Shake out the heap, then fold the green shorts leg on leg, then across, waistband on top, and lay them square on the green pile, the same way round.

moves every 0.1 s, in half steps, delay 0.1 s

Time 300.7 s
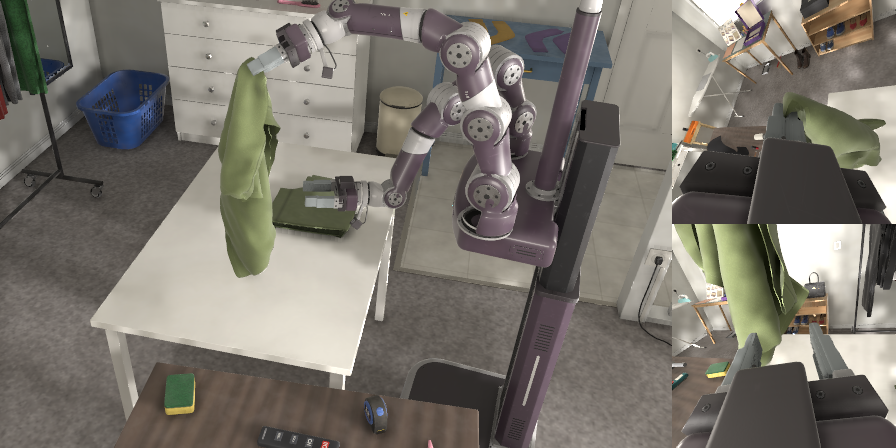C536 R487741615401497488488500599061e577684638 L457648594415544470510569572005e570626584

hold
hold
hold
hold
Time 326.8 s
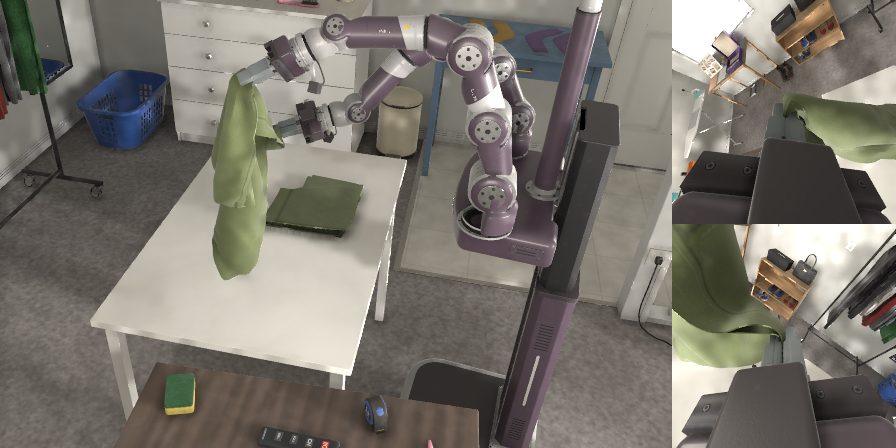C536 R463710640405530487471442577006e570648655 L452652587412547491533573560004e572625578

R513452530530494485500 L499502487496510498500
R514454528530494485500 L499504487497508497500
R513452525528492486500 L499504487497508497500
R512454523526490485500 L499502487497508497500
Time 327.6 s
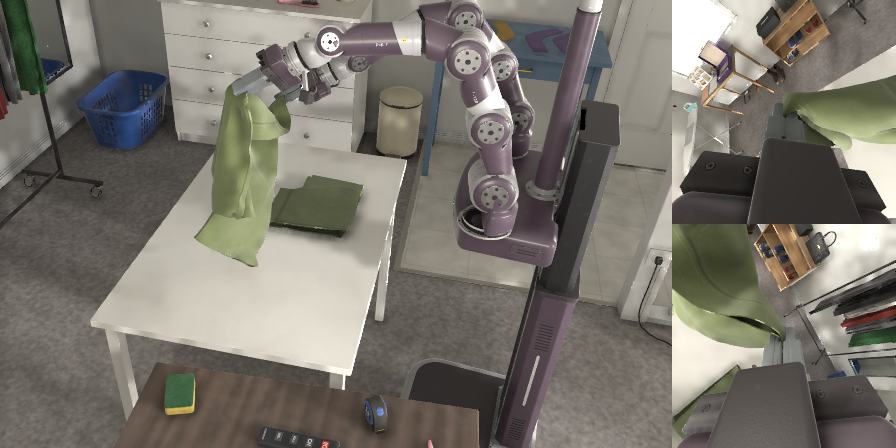C536 R467692651416553494450425543006e581635659 L450655581415552499544573553004e570626575

R512452518525484487500 L502506490497506497500e491504496
R510454517527484488500 L501508492498506495500e489502495
R509454515527482492500 L501510494498506495500
R506458511527482494500 L501510494498504495500
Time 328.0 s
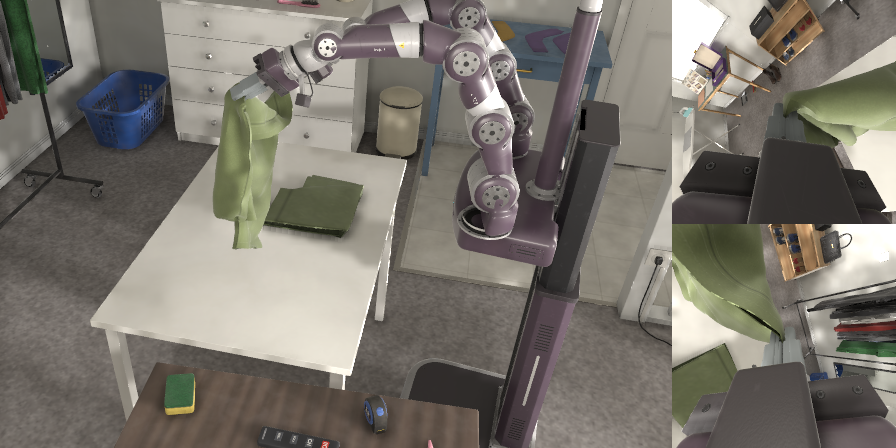C536 R469682654421562495439424522003e583633660 L450657579417555502549572549004e568626574

R506466507521486496500 L502508496
R505476504514492497500 L503504499
R506488502506496501497 L504502500
hold
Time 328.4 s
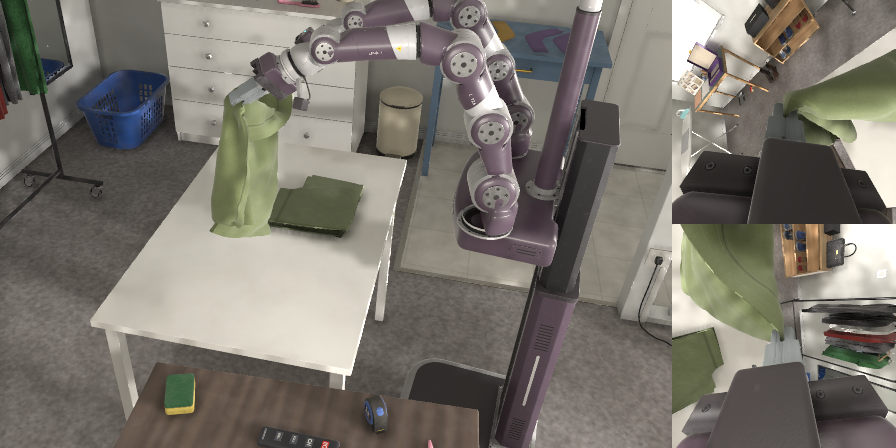C536 R469677655424564497435424506003e583632661 L449659578418557503551571548004e567626574

hold
hold
hold
hold
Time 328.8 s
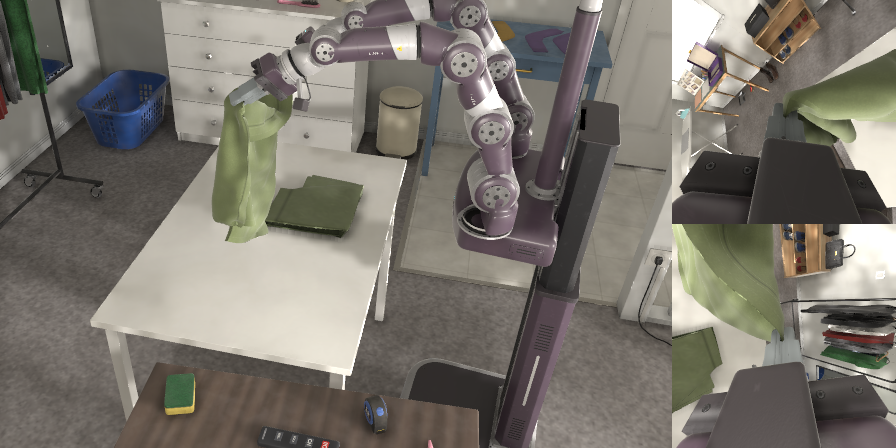C536 R470677655423564496436423506003e584632661 L449659578418557503551571548004e567626574

hold
hold
hold
hold
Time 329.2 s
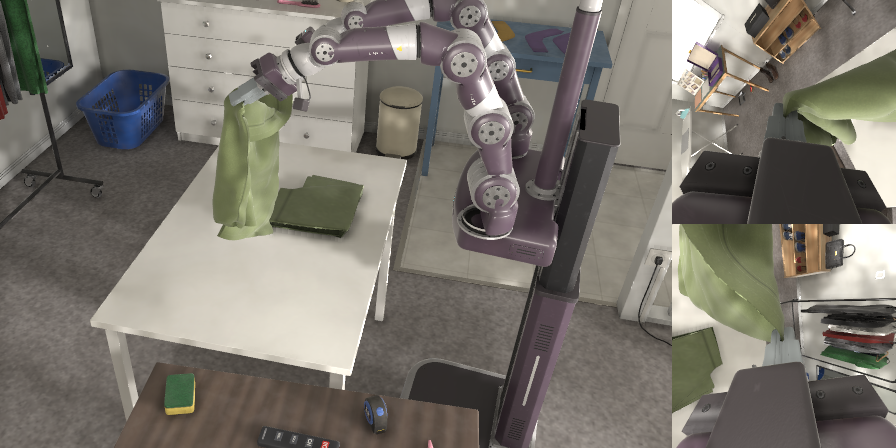C536 R470677655423564496436423506003e584632661 L449659578418557503551571548004e567626574

hold
hold
hold
hold
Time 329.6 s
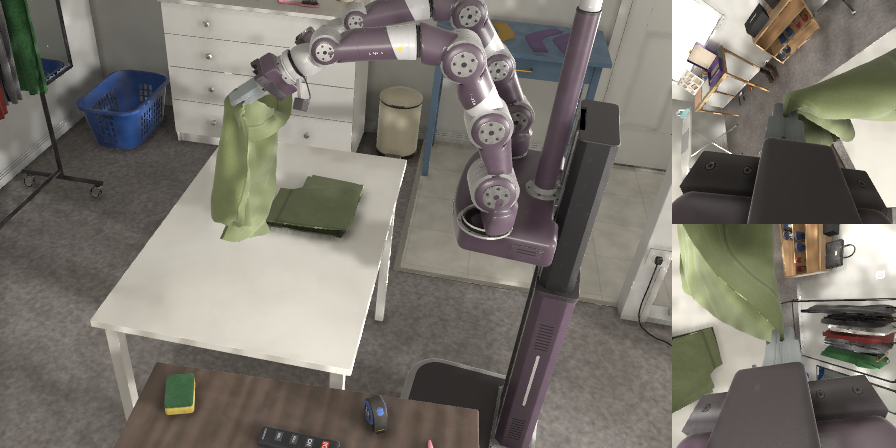C536 R469677655423564496436423506003e584632661 L449659578418557503551571548004e567626574

hold
hold
hold
hold
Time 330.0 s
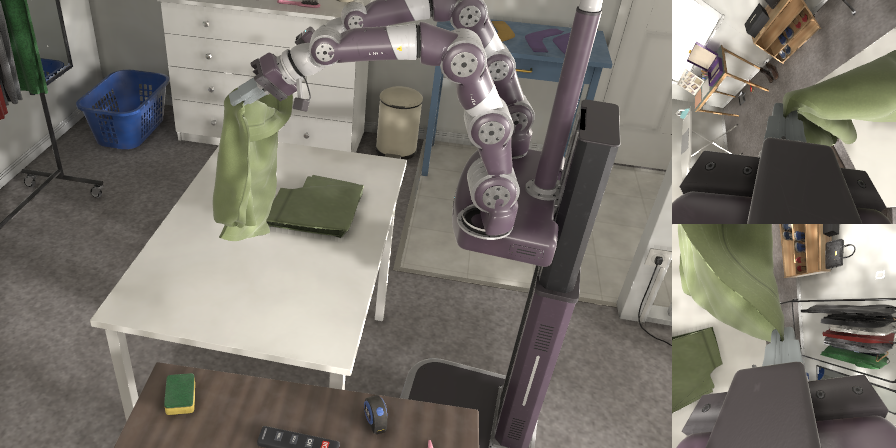C536 R470677655423564496436423506003e584632661 L449659578418557503551571548004e567626574

hold
hold
hold
hold
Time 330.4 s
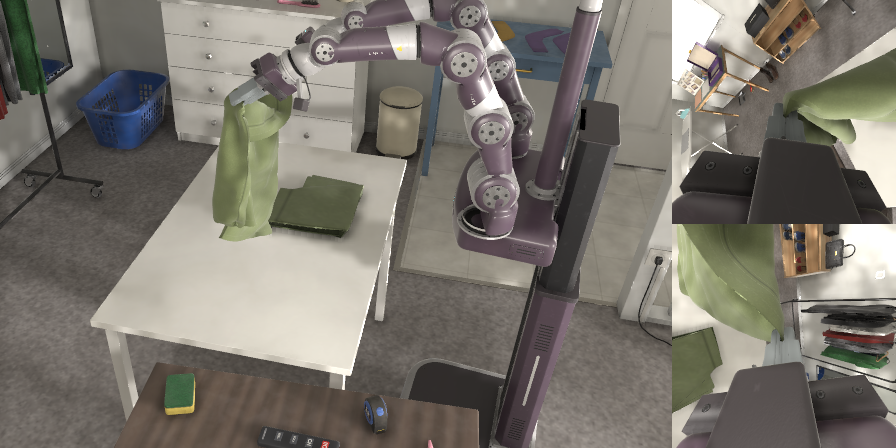C536 R470677655423564496436423506003e584632661 L449659578418557503551571548004e567626574

hold
hold
hold
hold
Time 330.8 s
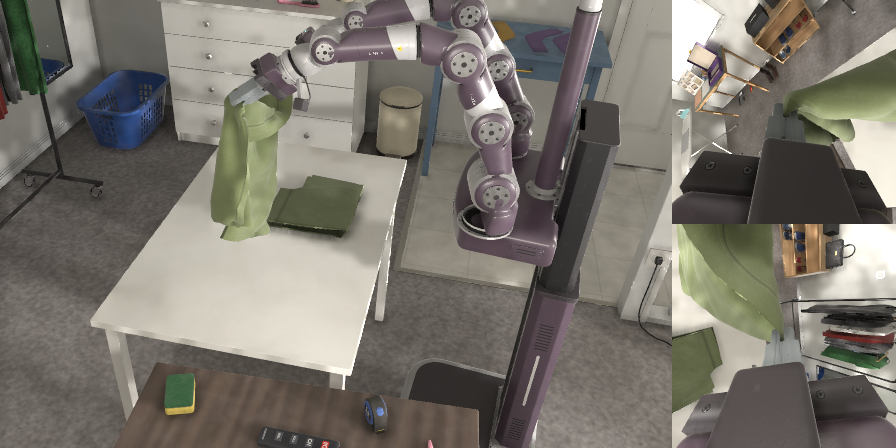C536 R470677655423564496436423506003e584632661 L449659578418557503551571548004e567626574

hold
hold
hold
hold
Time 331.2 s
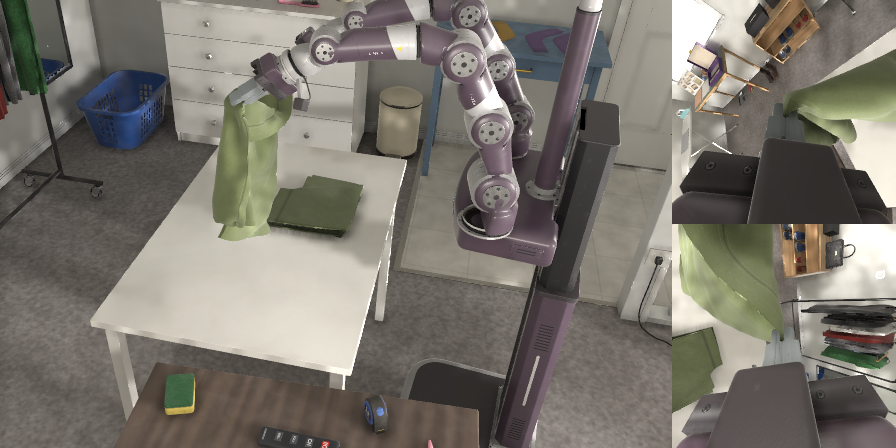C536 R470677655423564496436423506003e584632661 L449659578418557503551571548004e567626574

hold
hold
hold
hold
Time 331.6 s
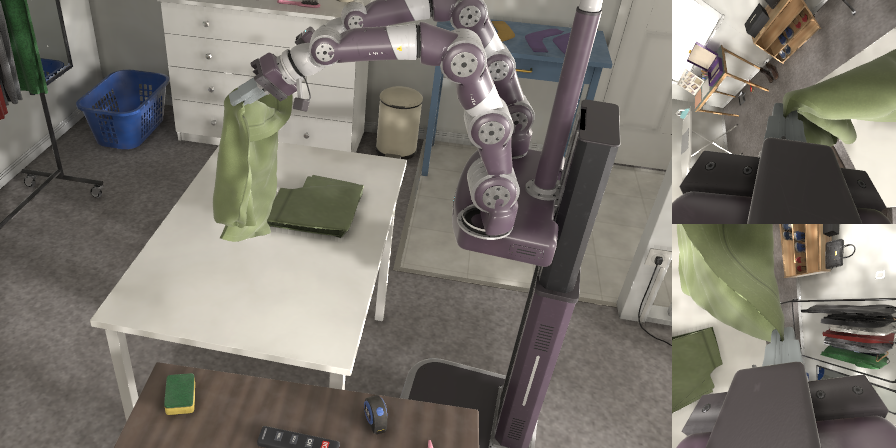C536 R470677655423564496436423506003e584632661 L449659578418557503551571548004e567626574

hold
hold
hold
hold
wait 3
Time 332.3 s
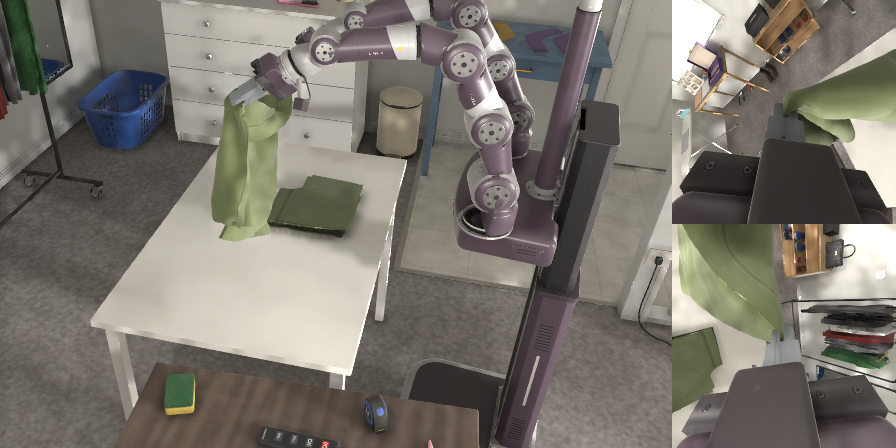C536 R470677655423564496436423506003e584632661 L449659578418557503551571548004e567626574

hold
hold
hold
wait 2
R502488501506496502500 L506506502501500498500
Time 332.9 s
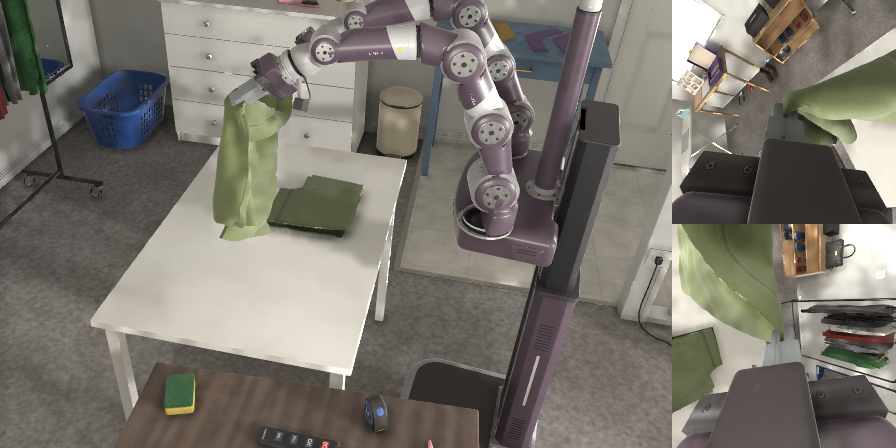C536 R470677655423564496436423506003e584632661 L449659578418557503551571548004e567626574

R502478501512490503500 L506516502503498497500
R503466499519486506500 L506528502506498496500
R501458498525484508500 L505536504507496494500
R502454496528482510500 L507542505507496494500
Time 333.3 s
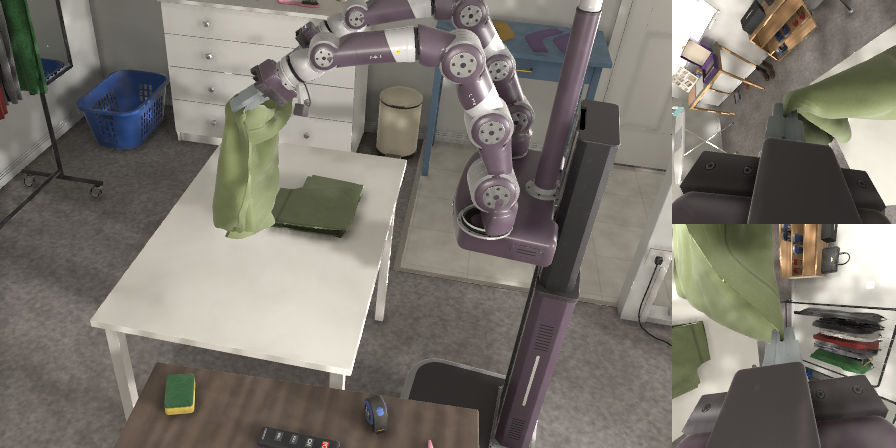C536 R469672655422562497438422494003e584632661 L450664578419559503552569551004e567627574

R500456496528482510500 L506544507507496494500
R500458496528482510500 L508544508509494493500
R500460496531482509500 L509546510509494493500
R499460493531484509500 L510546513509494493500
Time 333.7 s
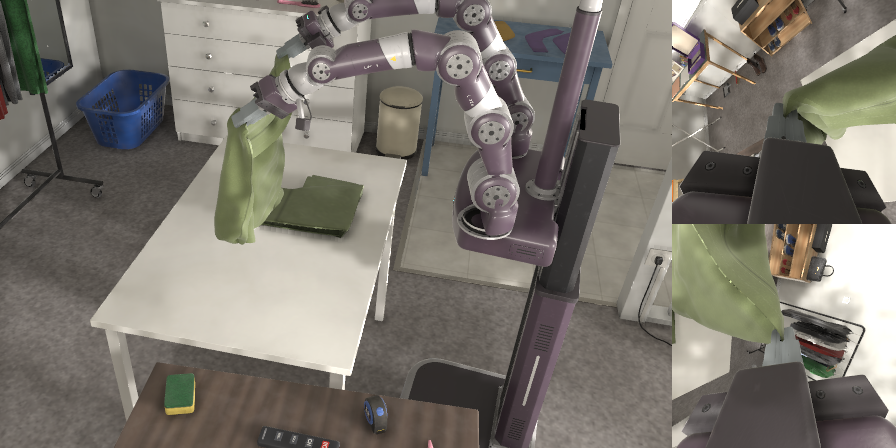C536 R468663654418557499446422470003e586631660 L450674579422562504553563557004e565628574

R499462491531484509500 L510548513509496493500
R499466491531484509500 L510548513509496493500
R498470490531486509500 L512552514511494494500
R496476489530488506500 L512552518511494494500
